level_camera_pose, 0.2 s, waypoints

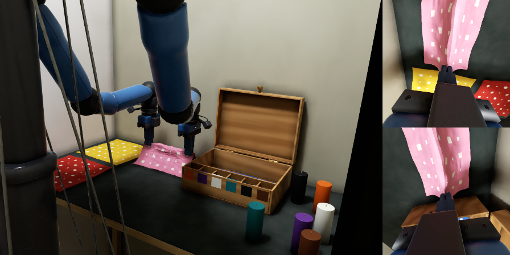R 10 443 1213, 1 100 2, 52 -2 85, 2. L -162 444 1317, 0 100 1, -52 1 -85, 2. Base. Camera 527, 1 27 96, 100 -4 0
R502611553501600502552498585002 L460611579500600501448501415002 B500500500

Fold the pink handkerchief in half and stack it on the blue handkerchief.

R503602553503600506551494586000 L460602579503600505448506415000
